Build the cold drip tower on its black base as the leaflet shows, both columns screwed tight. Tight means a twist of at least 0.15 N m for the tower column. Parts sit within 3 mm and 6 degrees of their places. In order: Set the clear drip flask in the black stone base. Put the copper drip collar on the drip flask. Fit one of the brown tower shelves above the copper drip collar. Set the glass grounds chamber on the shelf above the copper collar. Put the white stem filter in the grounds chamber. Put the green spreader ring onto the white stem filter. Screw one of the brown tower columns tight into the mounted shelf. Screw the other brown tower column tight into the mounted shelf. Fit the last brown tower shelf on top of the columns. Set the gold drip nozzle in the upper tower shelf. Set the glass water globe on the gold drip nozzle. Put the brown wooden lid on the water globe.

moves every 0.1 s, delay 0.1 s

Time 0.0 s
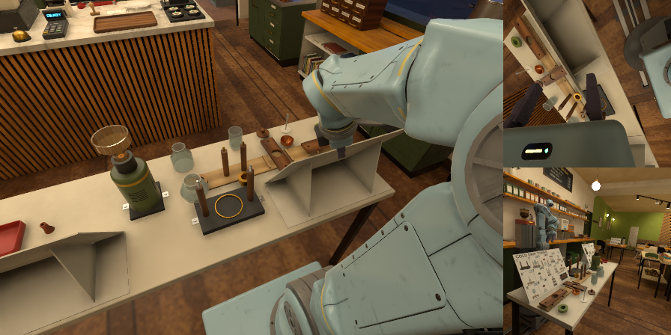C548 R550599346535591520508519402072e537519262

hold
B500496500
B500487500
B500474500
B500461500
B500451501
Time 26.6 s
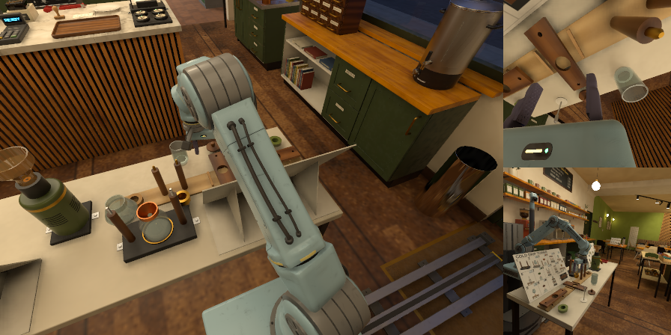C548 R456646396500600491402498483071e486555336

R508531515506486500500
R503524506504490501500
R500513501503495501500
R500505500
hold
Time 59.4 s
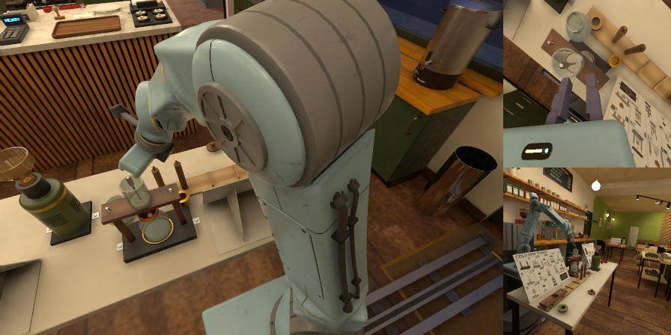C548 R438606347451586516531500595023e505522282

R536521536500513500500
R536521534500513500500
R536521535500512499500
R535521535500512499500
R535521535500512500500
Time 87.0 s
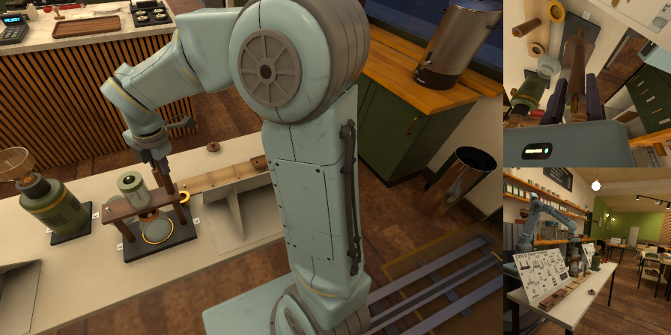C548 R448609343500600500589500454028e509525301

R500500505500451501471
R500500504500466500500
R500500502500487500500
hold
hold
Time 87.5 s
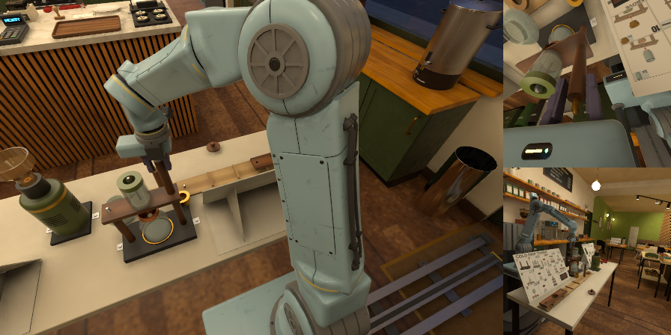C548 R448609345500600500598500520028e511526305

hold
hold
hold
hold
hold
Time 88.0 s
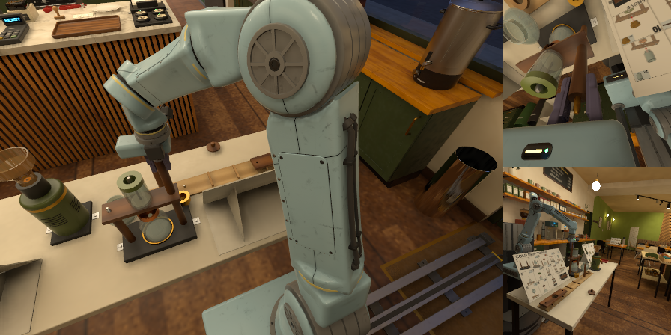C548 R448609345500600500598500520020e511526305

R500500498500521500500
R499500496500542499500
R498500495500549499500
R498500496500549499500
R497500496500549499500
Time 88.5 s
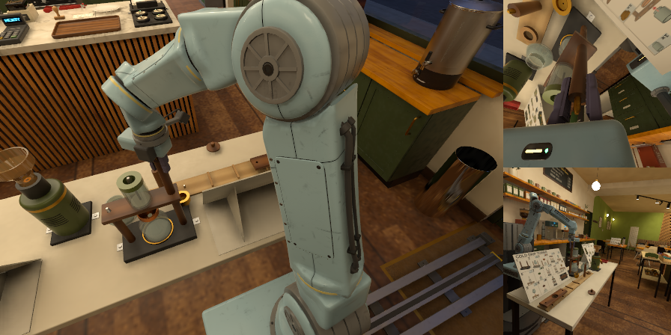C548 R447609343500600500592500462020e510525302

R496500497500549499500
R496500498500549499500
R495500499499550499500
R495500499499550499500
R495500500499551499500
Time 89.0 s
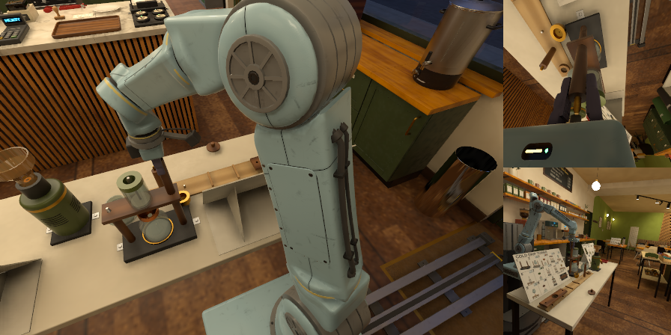C548 R445609342499600501523501403020e507525300

R495500501499551499500
R495501502499551499500
R496501503499551499500
R496501504499550499500
R497501505499552499500
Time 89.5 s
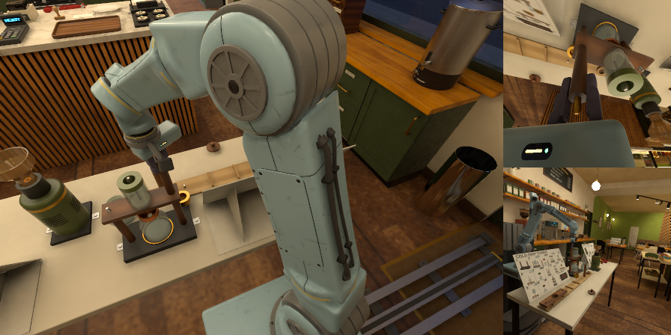C548 R443609343499600501433500426020e503525298

R498501505499553499500
R499501505498553499500
R500501505498554499500
R501501505499553499500
R502500505499553500500
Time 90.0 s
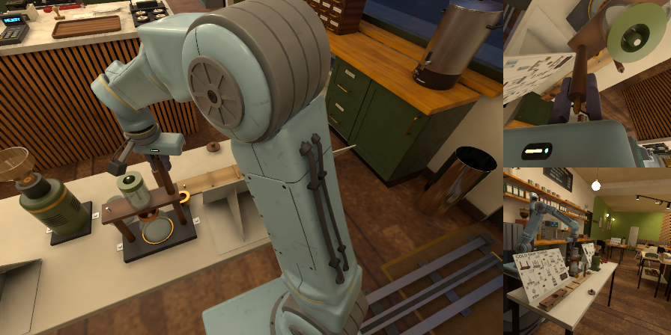C548 R443609346500600501401500517020e500526297

R503500504499554500500
R504500503499554500500
R504500503499554500500
R505500502499554500500
R505500501499554500500
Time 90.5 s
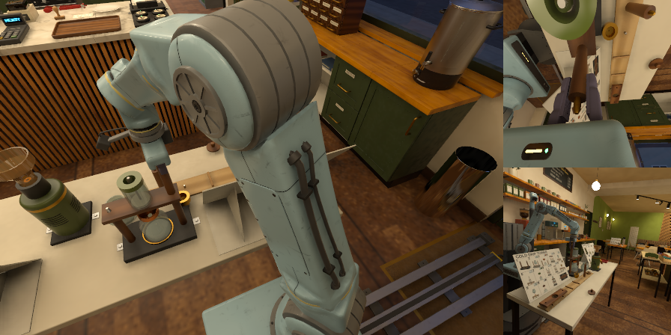C548 R445609347500600501463499593020e498526294

R504500499499553500500
R504500498499552500500
R503500499499538500500
R501500499499516500500
hold
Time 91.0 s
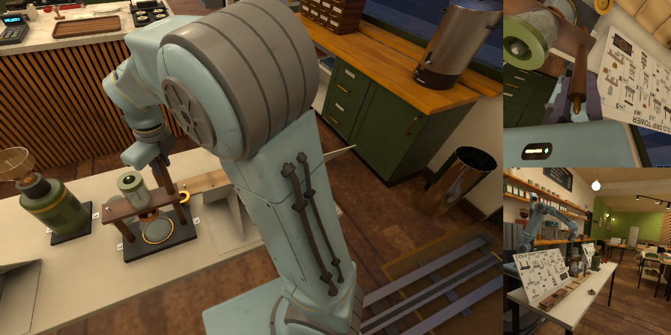C548 R447609347500600500545499589020e496526291

R500500500
R500500500499500500510
R500500500499500500508
hold
hold
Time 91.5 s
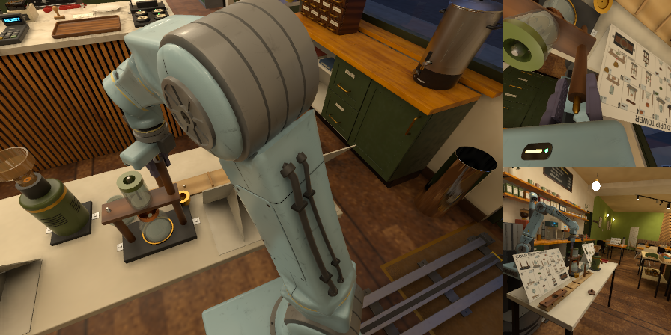C548 R447609347500600500546500589028e496526291

hold
R499500501500486500500
R497500503500466501500
R495500504500452501500
R495500503500448500500
R494500500500446500500
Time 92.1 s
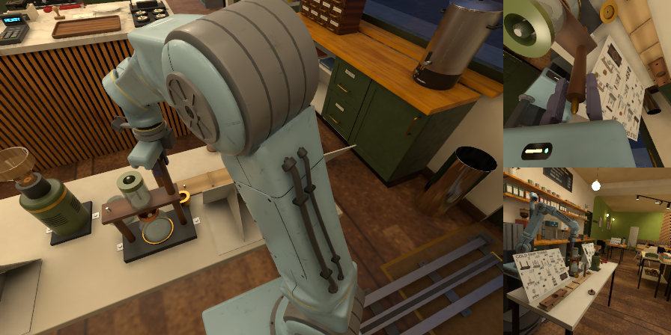C548 R446609348500600500504500600028e497526293

R494500498500447501500
R494500497500447501500
R495500497500447500500
R496500496500446500500
R497500495500446500500
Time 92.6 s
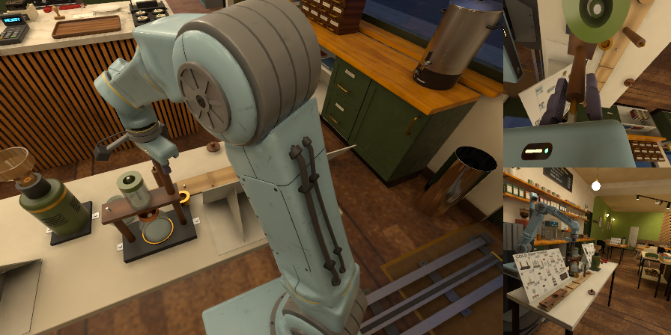C548 R443609347500600500417500556028e498527297

R498500494500446501500
R499500493500446501500
R501500493500447500500
R502500494500448500500
R503500495500448500500
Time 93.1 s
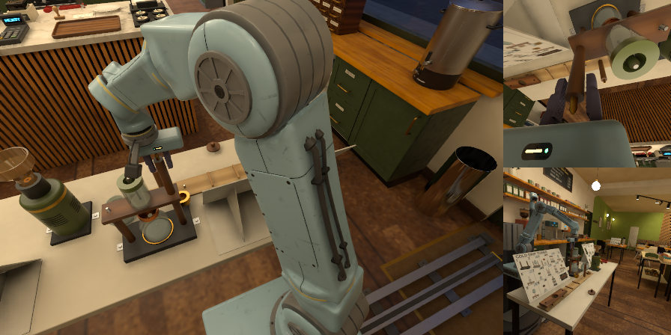C548 R442609344500600500409500458028e501526298

R504500495500448500500
R505500496500449501500
R506500498500450501500
R506500499500450500500
R505500499500450500500
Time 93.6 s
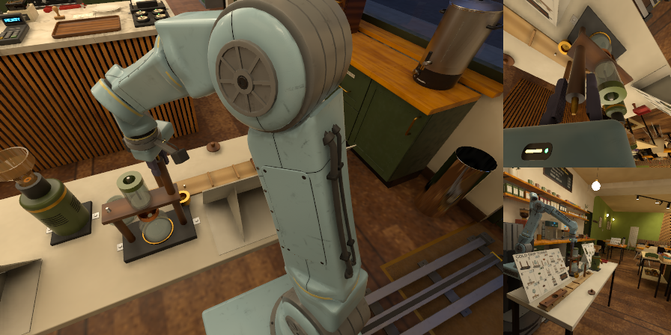C548 R444609342500600500484500401028e505525299

R506500500500450501500
R506500502500451501500e505499500
R505500503500451500500
R504500503500451500500
R504500504499452501500
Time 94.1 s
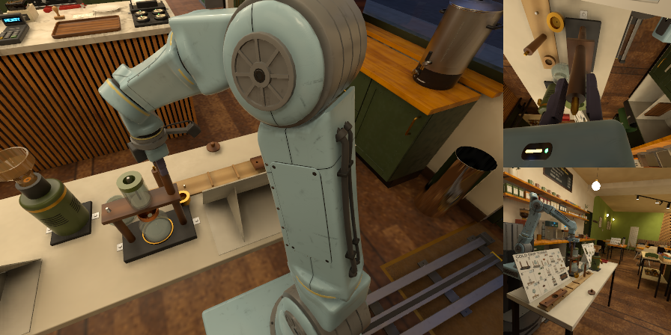C548 R447609342500600500571500430028e508525300

R502500505499450501500
R500500506500450500500
R500500505500456500471
R500500503500474500500
hold
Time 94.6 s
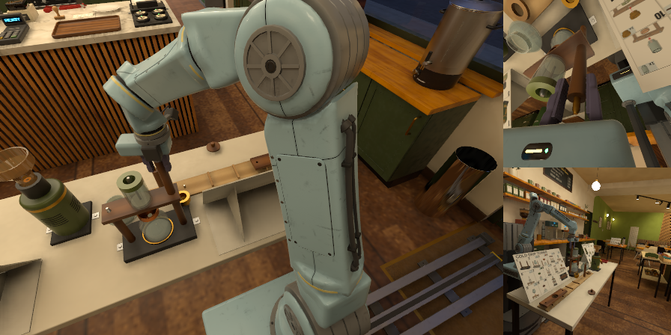C548 R448609344500600500599500512028e510525304

hold
hold
hold
hold
hold
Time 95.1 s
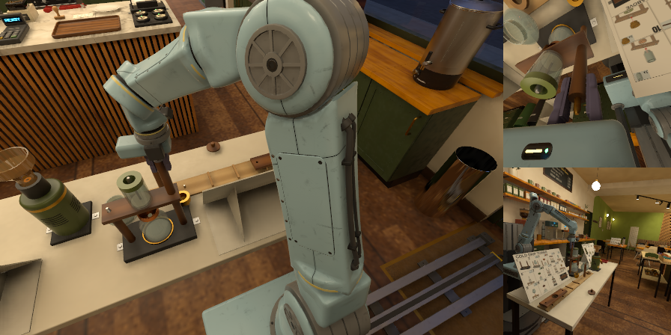C548 R448609345500600500598500520020e511526305

R500500498500521500500
R499500496500542500500
R498500495500548500500
R497500496500549500500
R497500496500549499500
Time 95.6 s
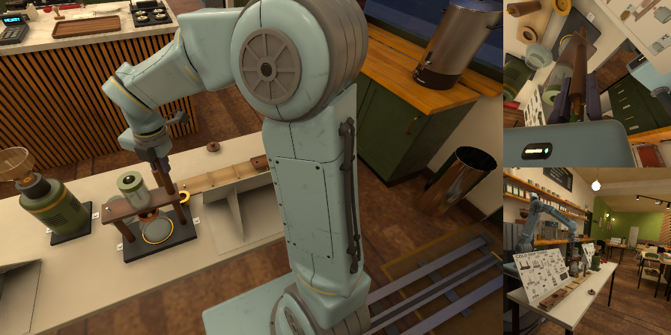C548 R447609343500600500592500462020e509525302

R496500497500549499500
R495500498500549499500
R495500499500549499500
R495500499500550499500
R495500500499551499500
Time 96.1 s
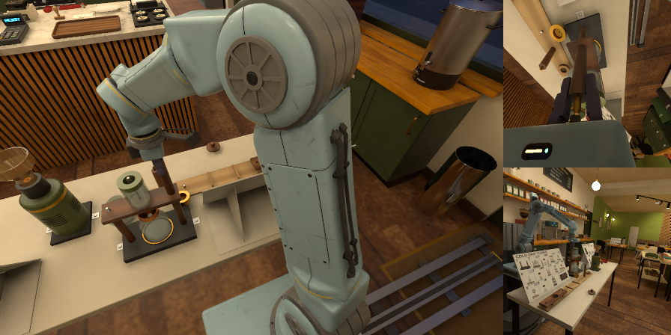C548 R445609342499600500524501403020e507525299

R495500501499551499500
R495500502499552499500
R496500503499551499500
R496500504499551499500
R497500505499552499500
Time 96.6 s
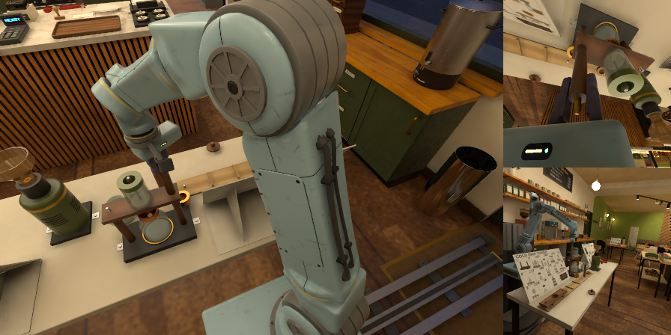C548 R443609343499600501433500426020e503525298

R498500505498552499500
R499500505498553499500
R500500505499554499500
R501500505499554499500
R502500505499553500500
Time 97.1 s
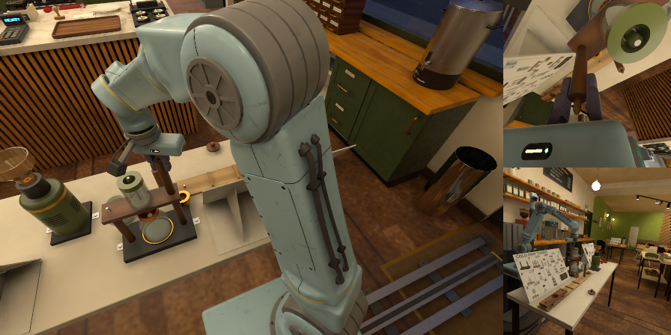C548 R443610346500600501402500518020e500526296

R503500504499553500500
R504500503499553500500
R504500503499554500500
R504500502499553500500
R505500501499553500500
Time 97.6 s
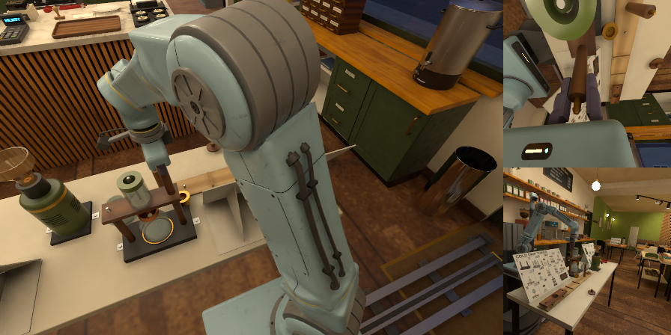C548 R445610347500600501464499593020e497526294

R505500499499553500500
R504500499499552500500
R503500499499538500500
R501500499499517500500
hold
